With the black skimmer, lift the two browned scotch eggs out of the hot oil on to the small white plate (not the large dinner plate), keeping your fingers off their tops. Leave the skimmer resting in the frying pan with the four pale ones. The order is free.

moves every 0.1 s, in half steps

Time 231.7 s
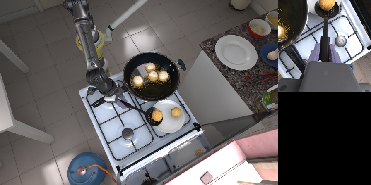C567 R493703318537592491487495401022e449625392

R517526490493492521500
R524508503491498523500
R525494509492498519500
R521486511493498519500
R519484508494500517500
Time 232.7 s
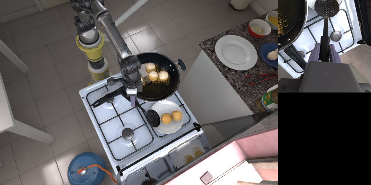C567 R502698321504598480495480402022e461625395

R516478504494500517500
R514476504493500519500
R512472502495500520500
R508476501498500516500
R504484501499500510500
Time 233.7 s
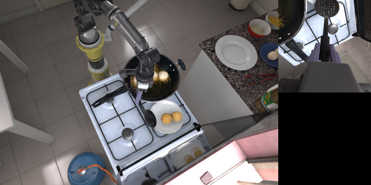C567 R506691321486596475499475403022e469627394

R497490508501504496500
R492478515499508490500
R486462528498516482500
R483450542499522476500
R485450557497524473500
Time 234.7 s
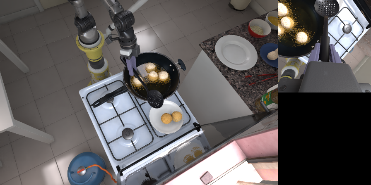C567 R502682353516594471456480412022e447612424

R508542598499522476500
R508548592499522476500
R509558586499520476500
R510568578499520476500
R511574570499520476500
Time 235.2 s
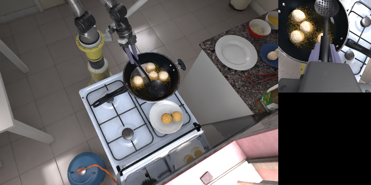C567 R504698377531588464436491424022e433614440

R510578562499518478500
R506582545497514479500
R500582530494508483500
R498576518492504487500
R497564510491502489500
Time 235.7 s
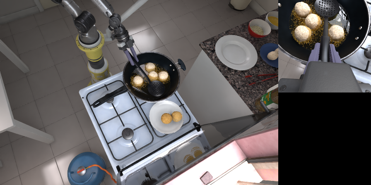C567 R505720386541580456429498430022e428625442

R496544503495500493500
R496524501497500496500
R498510500
hold
hold
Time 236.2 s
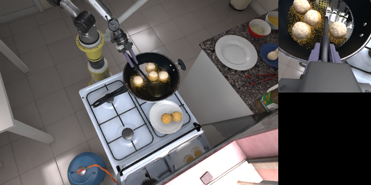C567 R505724386544577454429498429022e425633443

R500502500500500502518
hold
hold
hold
R498498500
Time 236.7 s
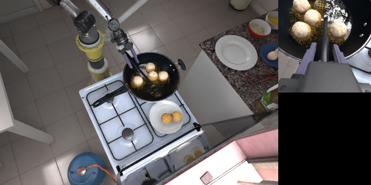C567 R505725386543577454429498429040e425633443

R498492502
R495482505500500500540
R493462507
R491444511
R488428513
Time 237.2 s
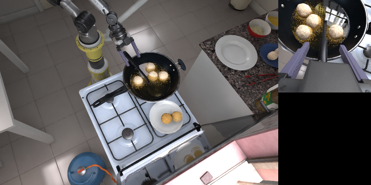C567 R503715388543577454429498429080e422628445

R486418514
R486412514
R486416514e451486520
R488436513
R493458507
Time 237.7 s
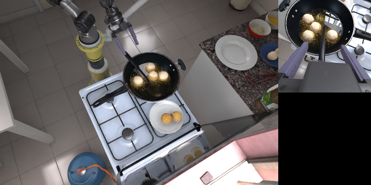C567 R499695392544577454429498429080e410622450

R498480502
R500494500
hold
hold
hold
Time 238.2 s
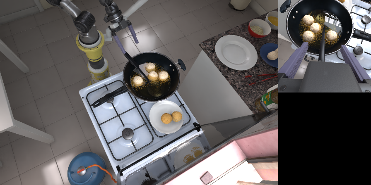C567 R499692392543577454429498429080e409622450

hold
hold
hold
hold
hold
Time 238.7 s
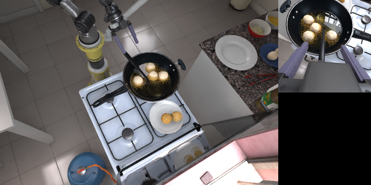C567 R499692392543577454429498429080e409622450

hold
hold
hold
hold
hold
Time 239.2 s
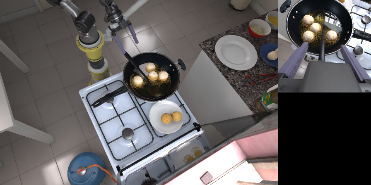C567 R499692392543577454429498429080e409622450

done
